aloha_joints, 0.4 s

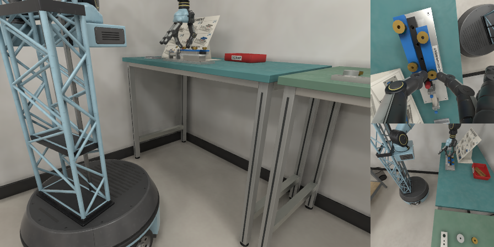R joints -43 57 -81 120 64 66 145, 590 -139 949, 0 -1 -100, -83 56 -1, 20, tips 0 -23 178, 30 122 159, 0 21 180, -30 123 159. Torso joints 481. Base. Camera -510 -825 951, 80 49 -35, 53 -85 1
[-0.743, 0.990, -1.407, 2.093, 1.110, 1.155, 2.530, 0.13, 0.000, -0.023, 0.178, 0.030, 0.122, 0.159, 0.000, 0.021, 0.180, -0.030, 0.123, 0.159, 0.481, 0.000, 0.000, 0.000]

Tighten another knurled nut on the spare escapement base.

[-0.733, 0.954, -1.378, 2.091, 1.079, 1.128, 2.356, 0.18, 0.000, -0.029, 0.177, 0.030, 0.122, 0.159, 0.000, 0.025, 0.179, -0.030, 0.123, 0.158, 0.481, 0.000, 0.000, 0.000]
